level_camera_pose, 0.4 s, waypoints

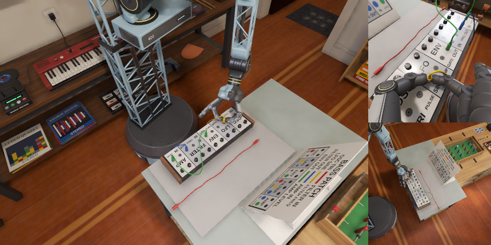R 137 908 638, -26 73 -63, -93 -1 37, 5, tips 0 -16 157, 30 109 169, 0 12 159, -30 110 169. Base. Camera 1787, -5 82 57, 100 6 0
R534727409474573437407499537005t500500500i500500500m500500500r500500500 B500500500

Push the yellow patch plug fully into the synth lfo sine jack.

R534730409474573437407499537000t500517489i500489506m500473482r500489507
